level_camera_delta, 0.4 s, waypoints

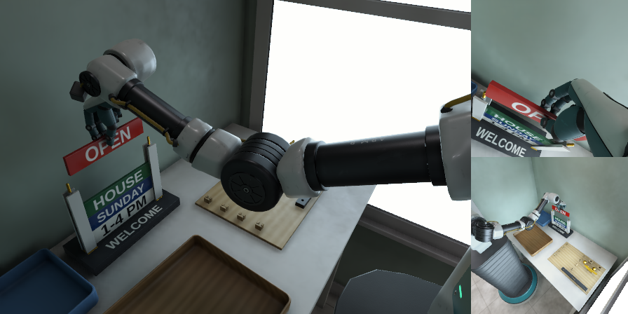R -277 409 627, 0 100 -1, -83 1 56, 1, tips 16 39 123, 29 54 124, 6 56 125, -10 40 63, -20 38 55. Base. Camera 698, 2 58 81, 100 -3 0

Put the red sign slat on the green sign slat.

R506535497516505532499t504536479i491483491m499482490r500500501l500500500 B500500500
